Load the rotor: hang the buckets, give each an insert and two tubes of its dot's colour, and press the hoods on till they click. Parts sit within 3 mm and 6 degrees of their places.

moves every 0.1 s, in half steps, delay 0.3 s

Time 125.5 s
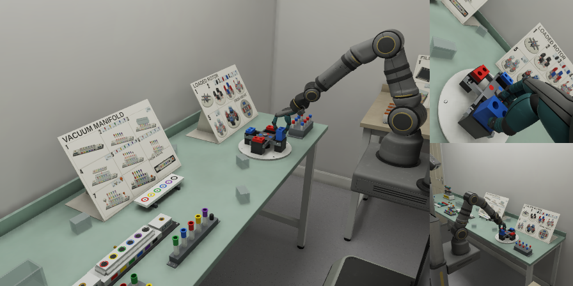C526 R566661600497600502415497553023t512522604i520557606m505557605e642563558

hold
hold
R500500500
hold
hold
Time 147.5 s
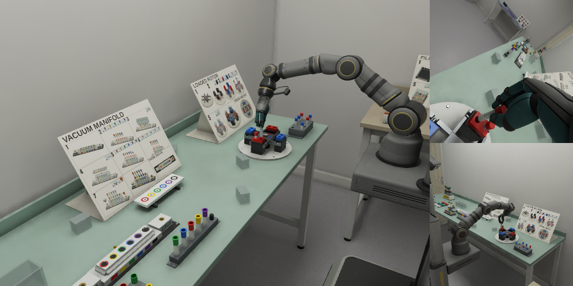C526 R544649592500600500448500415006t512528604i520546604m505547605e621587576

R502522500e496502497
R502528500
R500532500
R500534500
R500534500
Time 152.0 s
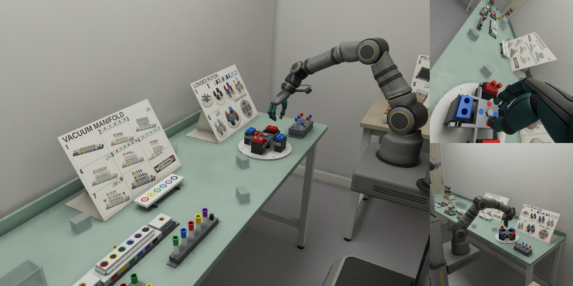C526 R566648611498600500408498461022t512522604i520556605m505556605e639570572

R606550593500590498500
R578570569500566498500
R550582545500542498500
R526582524500522500500e490524539
R511574508
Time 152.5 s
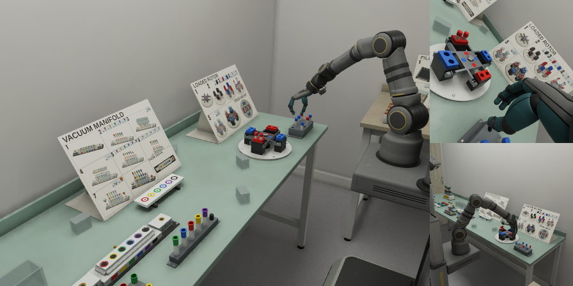C526 R591653634499600499406499535022t512522604i520556605m505556605e648565569

R502554500
R498536500
hold
hold
R498502500
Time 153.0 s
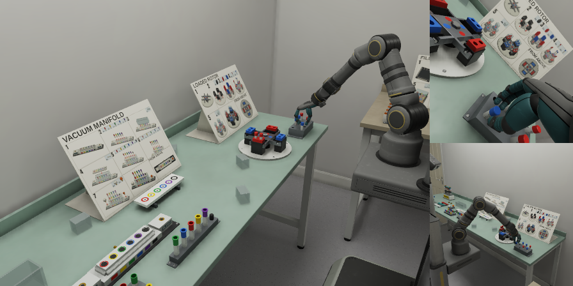C526 R598668639499600499415500552022t512522604i520556605m505556605e647569576

hold
hold
hold
hold
hold
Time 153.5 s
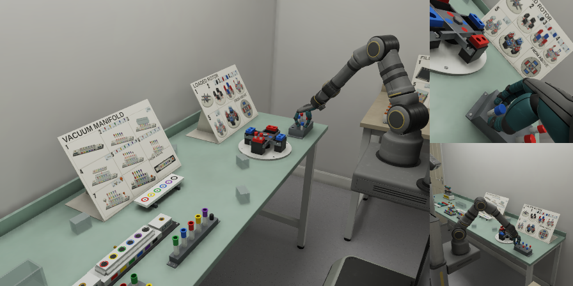C526 R598671639499600499415499552022t512522604i520556605m505556605e647570577

hold
hold
hold
hold
Rt500501500i500499500m500499500
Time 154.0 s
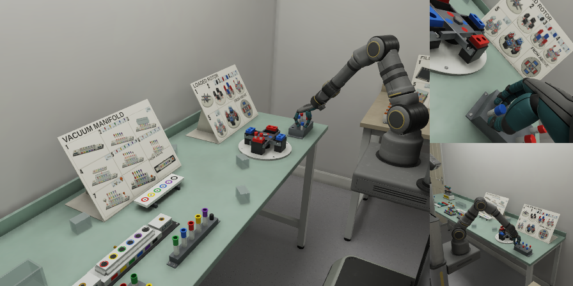C526 R598671639499600499415499552022t512522604i520556605m505556605e647570577

Rt500505500i500495500m500495500
hold
Rt500505500i500495500m500495500
Rt500504500i500495500m500495500
Rt500504500i500495500m500495500
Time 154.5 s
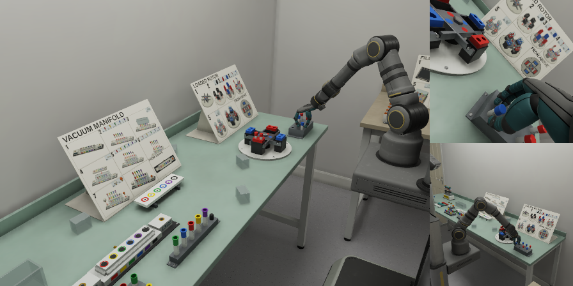C526 R598671639499600499415499552019t512524604i520555605m505555605e647570577

Rt500504500i500494500m500495500
Rt500499500i500494500m500499500
Rt500504499i499498499m500498499
Rt501508497i499498498m500497498
Rt501507498i499500499m500498499
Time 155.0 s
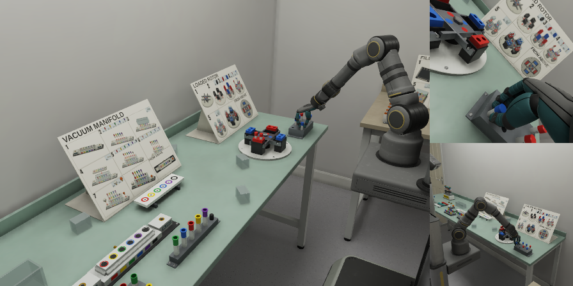C526 R598670639499600499415499552007t513528605i520548606m505548606e647570577

R500488500
R500470500t500504499i499498499
R498438498
R495404495
R478378475
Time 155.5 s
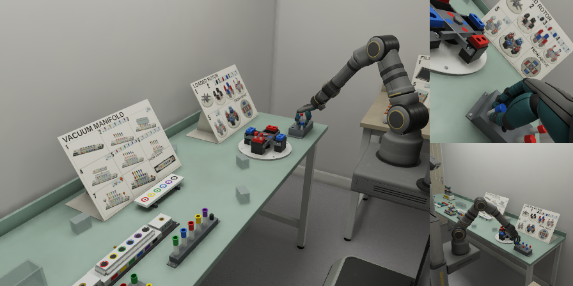C526 R598670639499600499415499552006t513530604i520548606m506548606e647570577

R459370451
R433390417500500498500
R412422391
R395456373t500505498m500497498
R390480366t500506498i500497499
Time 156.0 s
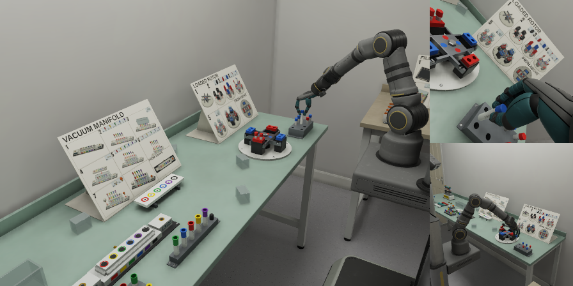C526 R595652636499600500415499552006t513529604i520548605m506548606e648563565

R398506378
R415530395
R441544429m499497499
R465546458
R483534482
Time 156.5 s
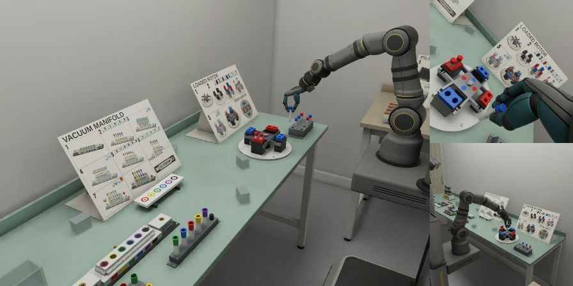C526 R576642612500600500415500552006t513530604i520547605m506548605e649559552

R495518495500500500500
hold
hold
hold
R500504498504500503500
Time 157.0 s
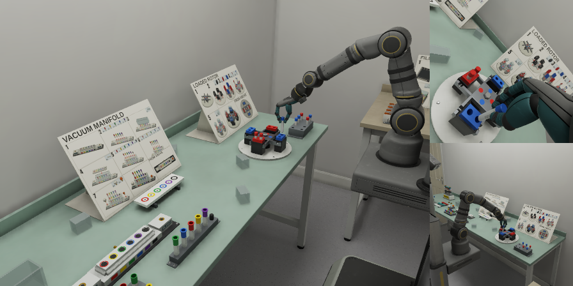C526 R568650602500600500415500552005t513530604i520547605m505548605e644560552

R502508498509500504500
R503516496509500504500
R502524498507500504500
R502532500
R500534502
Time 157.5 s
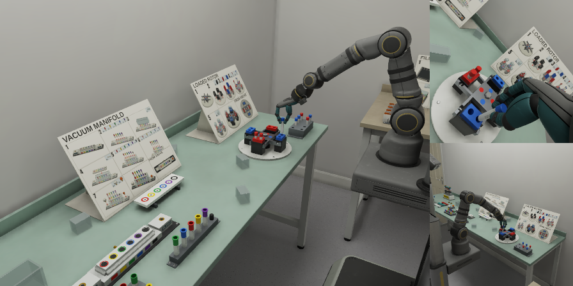C526 R568650602499600502415498552005t513530604i520547605m505548605e644560551

R500536502
R500536500
R500536500
R500532500
R500526502
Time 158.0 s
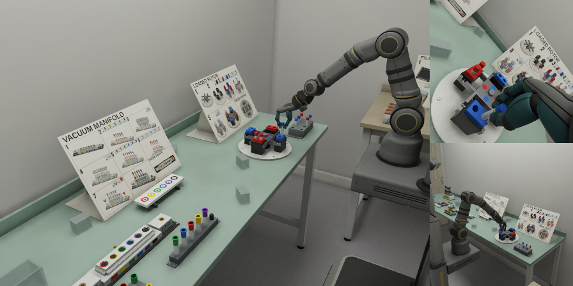C526 R568656602497600505415495552005t513530604i520547605m505548605e643561553

R500518502
hold
hold
hold
hold
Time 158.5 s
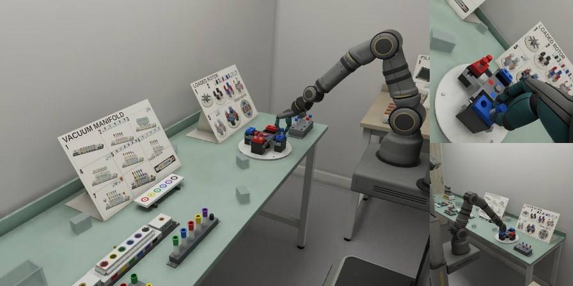C526 R568663602498600505415495552005t513530604i520547605m505548605e640563557

hold
Rt499505499i499497499
hold
hold
hold
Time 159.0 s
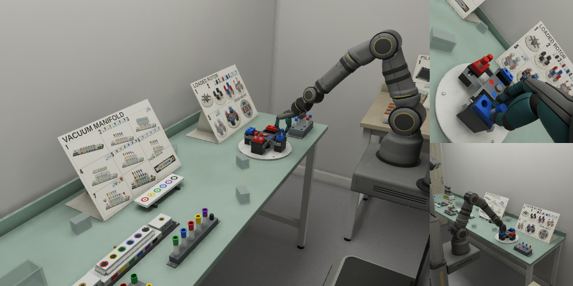C526 R568663602497600505415495552005t513530604i520547605m505548605e640563557

Rt500502499i500499499m500499499
Rt501500500i500501500m500501500
Rt500499500
Rt500498500i500502500m500502500
Rt500497500i500502500m500502500
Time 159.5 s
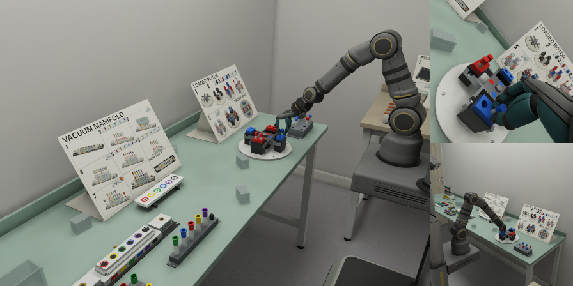C526 R568663602497600505415495552006t512530604i520547605m505548605e640563557

Rt500496500i500504500m500503500
Rt500495500i500507500m500506500
Rm500506500
hold
hold
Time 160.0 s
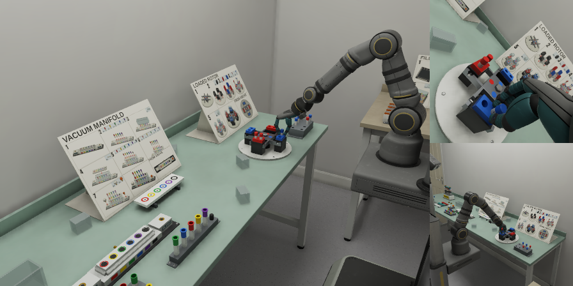C526 R568663602497600505415495552012t512526604i520550605m505551605e640563557

hold
hold
R500490500
R500478500
R501454504
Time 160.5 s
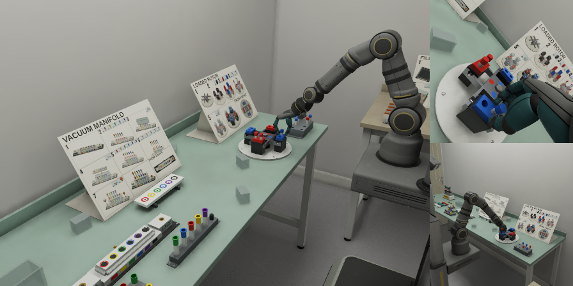C526 R568663602497600505415495552021t512523604i520556605m505557605e640563557

R506430511
R516424532
R529434557
R545458589498500498500
R556478617496500497500
